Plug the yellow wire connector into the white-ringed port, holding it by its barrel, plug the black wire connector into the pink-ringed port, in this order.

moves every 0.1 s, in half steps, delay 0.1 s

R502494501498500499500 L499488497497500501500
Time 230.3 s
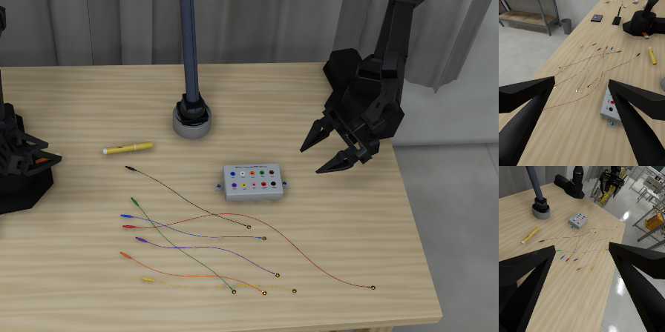C553 R438769453583550526546464419066 L565799479426556463461509592066

R509500499497492501500
R521508496498478504500
R539524490497458507500
R555536484495442511500
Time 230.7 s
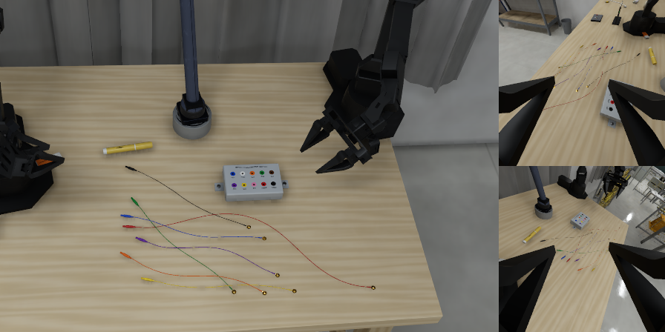C553 R440771453579551533554466423066 L565799479426556463461509592066

R565548480494432515500
R574556474489426515500
R576562473486426514500
R577564472480426511495
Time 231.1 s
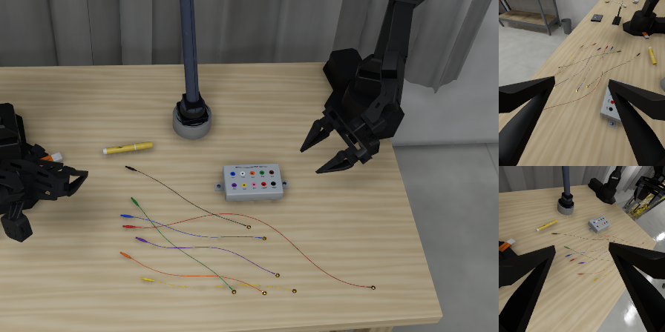C553 R451781449556558558582469452066 L565799479426556463461509592066

R575564471476428510500
R573564470473428508490
R574564468470430505500
R575564466468430504495
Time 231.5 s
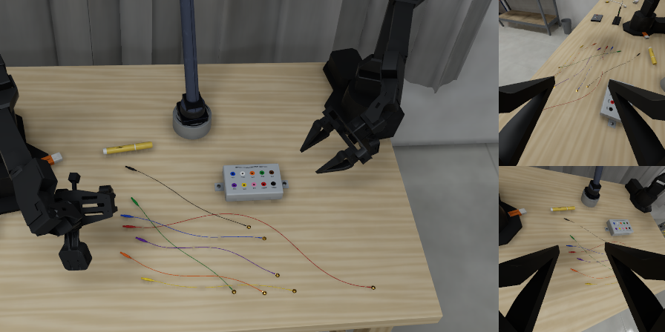C553 R463793444527569567595470492056 L565799479426556463461509592066

R573564466469430502500
R571564465469428502495
R569564464469428502500
R567564465469428502495
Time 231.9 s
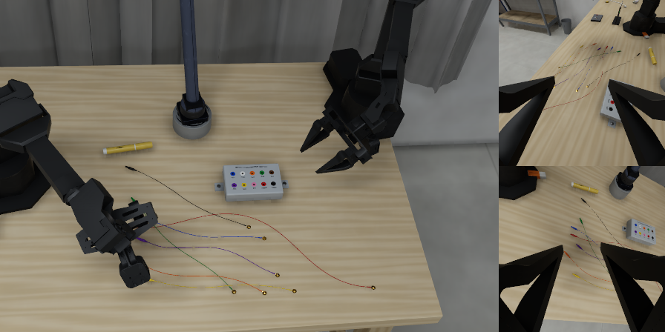C553 R474805439500580561590473535046 L565799479426556463461509592066

R562564465468426504500
R558566466470426505495
R553564468473424508500
R545564469476424511495
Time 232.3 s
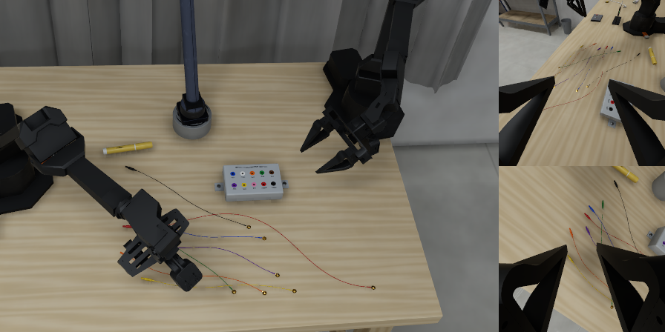C553 R484817434476587543567483572036 L565799479426556463461509592066

R536560472478424517500
R529558473480426522495
R518550477485432526500
R510540480488440528500
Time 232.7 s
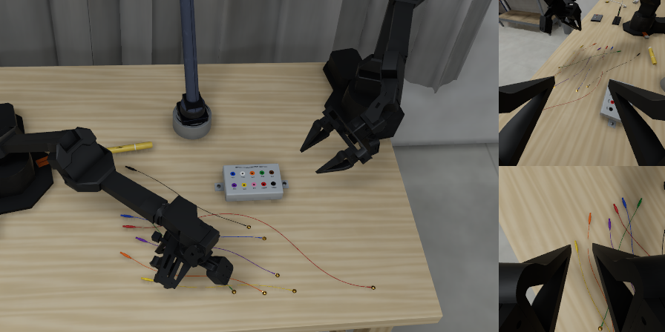C553 R488829430452586519531496595026 L565799479426556463461509592066

R500530485492456525500
R494524489496472520500
R493516491499488513500
R494506493500496506500
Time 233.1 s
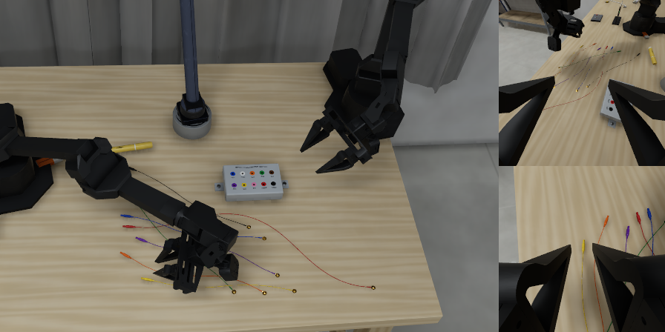C553 R488836429438578507512500599026 L565799479426556463461509592066

hold
hold
R502490496496500498491
R499498497496504498500
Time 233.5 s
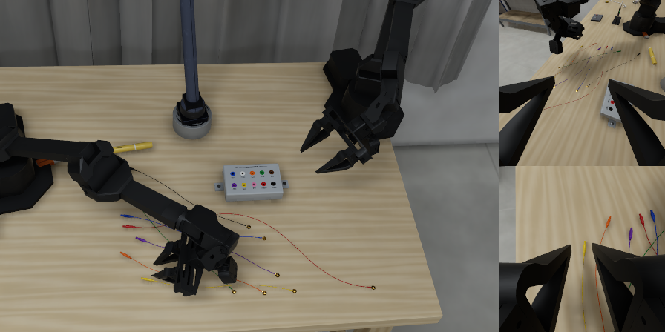C553 R487837429437577507511500599025 L565799479426556463461509592066

R494512500499508497500
R488528502499514497500
R487536501500520496500
R487532499498518495500
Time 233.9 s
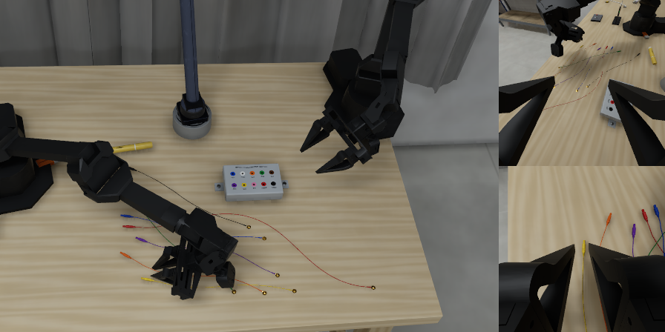C553 R486843429437577511517500599017 L565799479426556463461509592066

R492526499498514495500
R498516499
R502508501
R503506499
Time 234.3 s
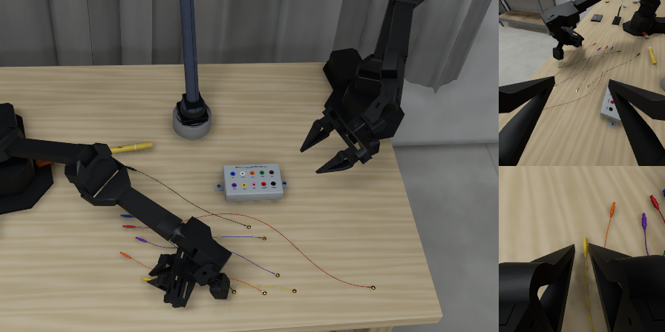C553 R484849429438577514523500597017 L565799479426556463461509592066

R503508499
R503504497
hold
hold
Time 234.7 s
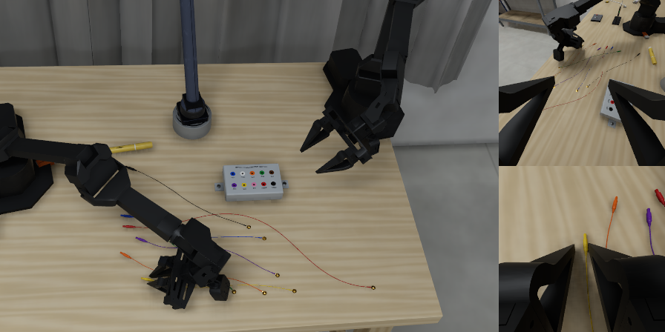C553 R484850429439578514523500597017 L565799479426556463461509592066

R503494499
R503494499499502497483
hold
hold
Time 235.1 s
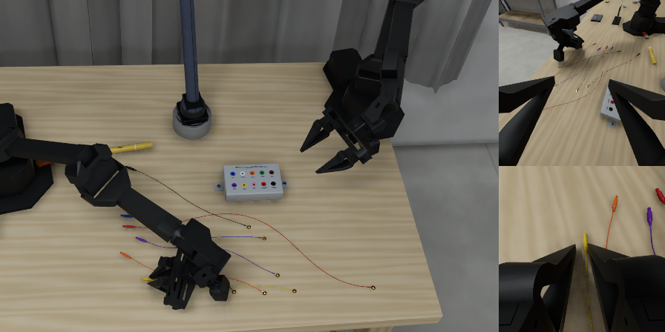C553 R485851430439578514523500597006 L565799479426556463461509592066

hold
hold
hold
hold
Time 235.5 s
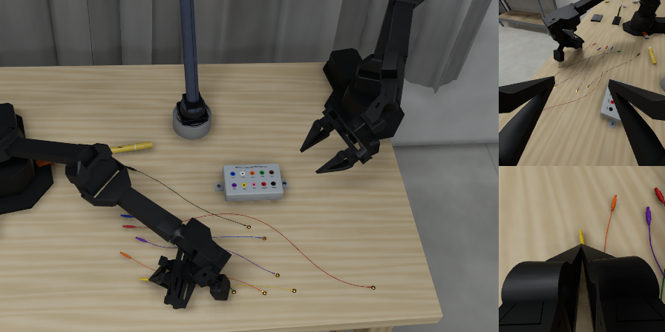C553 R485851430439578514523500597000 L565799479426556463461509592066

hold
R500492496498500499519
hold
hold
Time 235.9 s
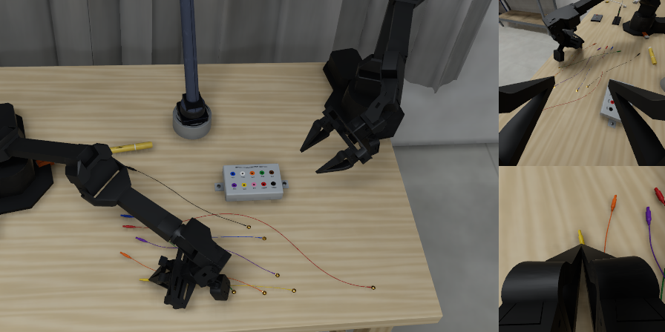C553 R485851430439578514523500597000 L565799479426556463461509592066

hold
hold
hold
hold
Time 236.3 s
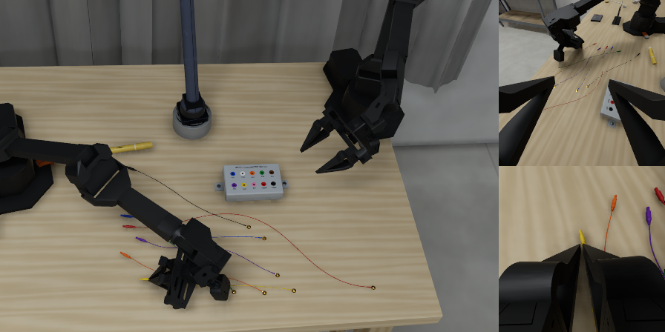C553 R485851430439578514523500597005 L565799479426556463461509592066

hold
hold
hold
hold
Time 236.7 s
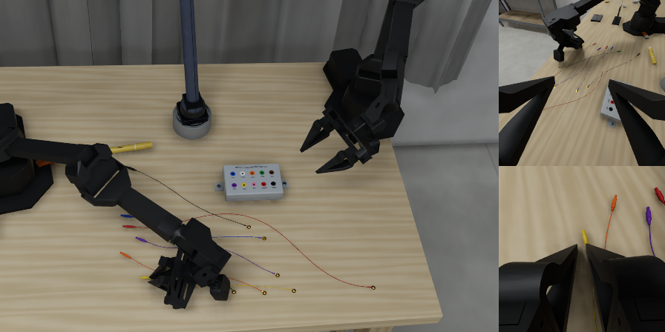C553 R485851430439578514523500597019 L565799479426556463461509592066

hold
R500492496500502500500
R496494498499504502500
R492492499498506504500
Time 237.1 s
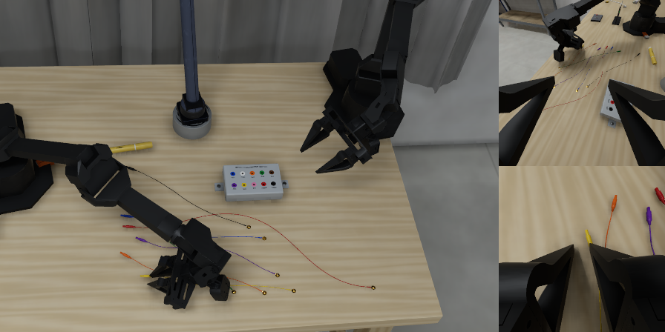C553 R484851430438577515523500597019 L565799479426556463461509592066

R491490501496506505500
R488492502498506506500
R488492502498506506500
R489494500
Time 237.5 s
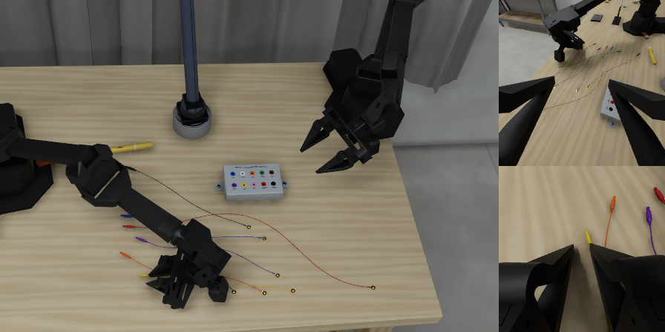C553 R483851430436576515526503597019 L565799479426556463461509592066

R492496499
R492498499499502502481
hold
hold
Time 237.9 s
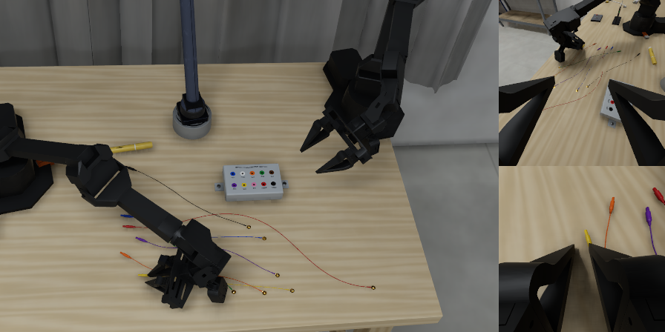C553 R483851431436575515526503596017 L565799479426556463461509592066

hold
R495498502502502501500
hold
hold
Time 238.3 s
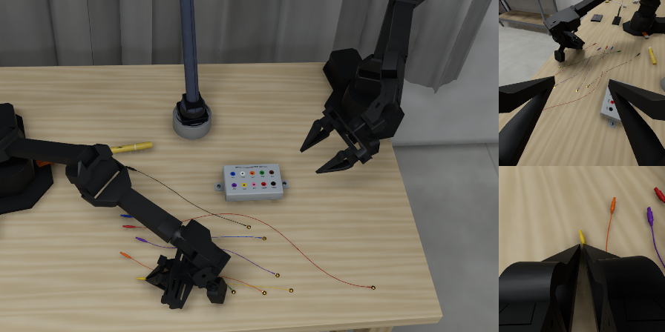C553 R483851430436575515527504596003 L565799479426556463461509592066

hold
R497496503
R499480502
R502462501503500499500
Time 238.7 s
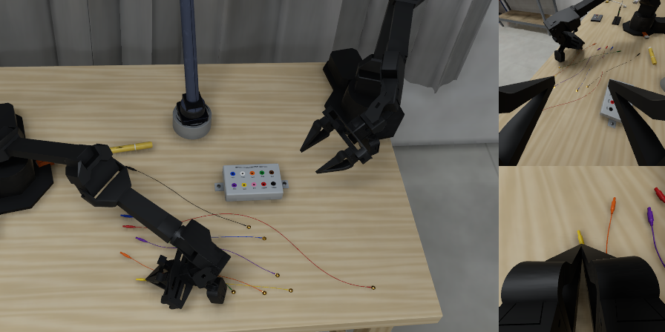C553 R483851430436575515527504596000 L565799479426556463461509592066

R504444502501492498500
R504432500498484495524
R505426498496474494500
R503422497495468491500
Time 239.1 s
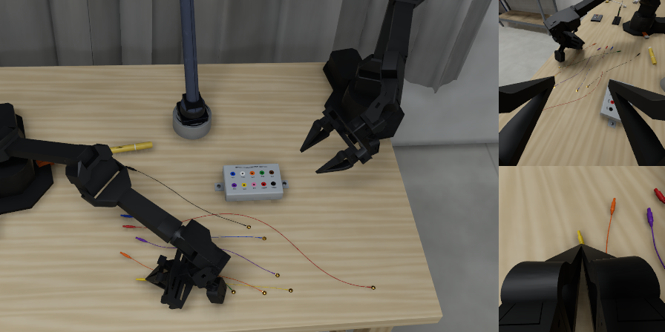C553 R483851430435575515527504596000 L565799479426556463461509592066

R506482496497500497505
hold
hold
hold
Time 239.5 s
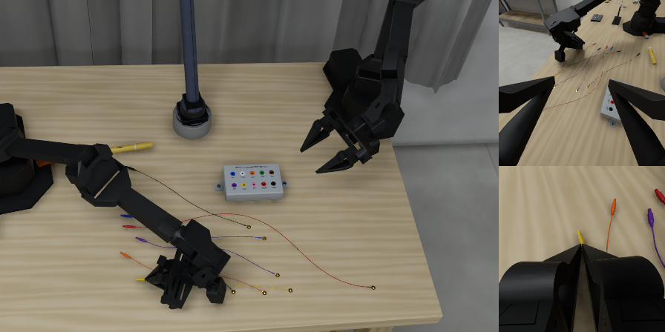C553 R482851430435575514526504596001 L565799479426556463461509592066

hold
hold
hold
hold
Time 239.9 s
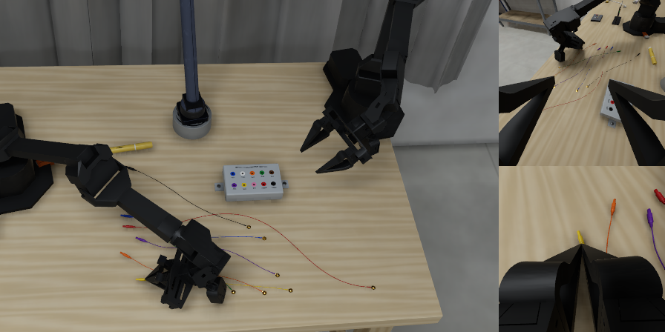C553 R483851430435575514526504596000 L565799479426556463461509592066

hold
hold
hold
hold
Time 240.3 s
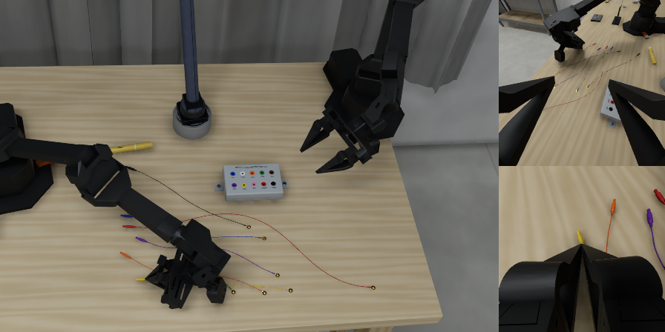C553 R483851430435575514526504596000 L565799479426556463461509592066

hold
hold
hold
hold
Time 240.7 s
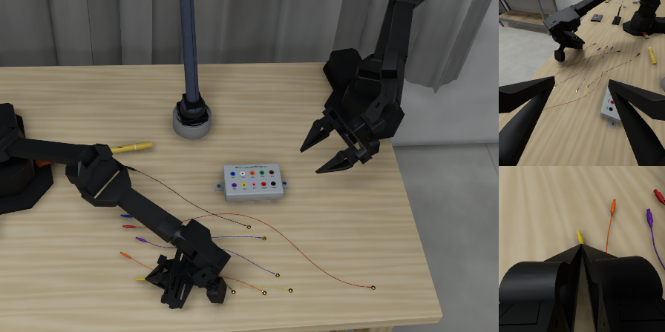C553 R483851430435575514526504596000 L565799479426556463461509592066

hold
hold
hold
hold
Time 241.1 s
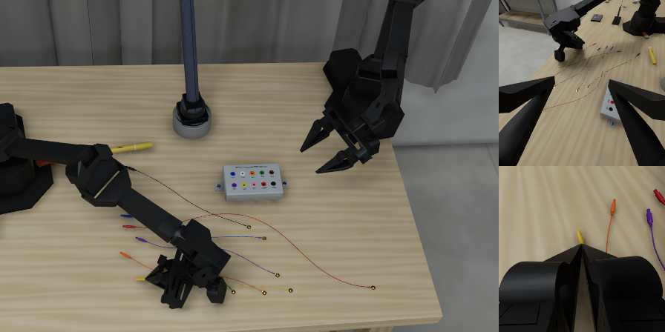C553 R483851430435575514526504596000 L565799479426556463461509592066

hold
hold
hold
hold
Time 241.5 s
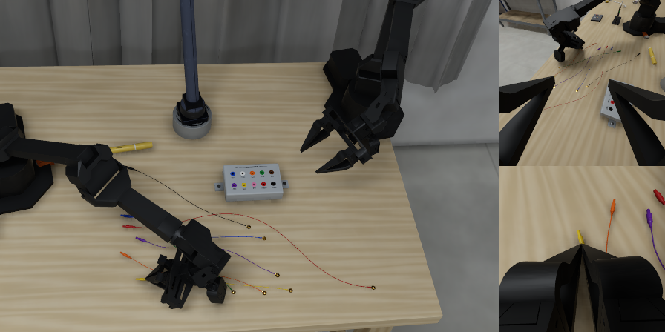C553 R483851430435575514526504596000 L565799479426556463461509592066

hold
hold
hold
hold
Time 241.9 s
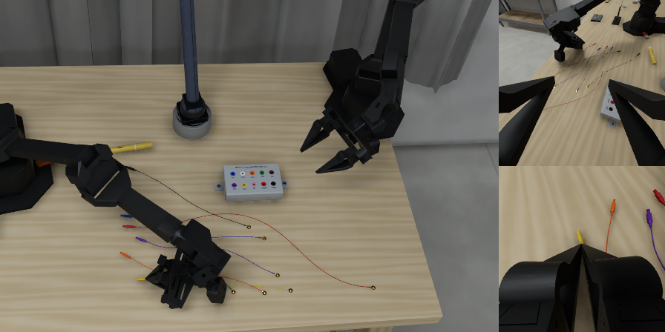C553 R483851430435575514526504596000 L565799479426556463461509592066

hold
hold
hold
hold
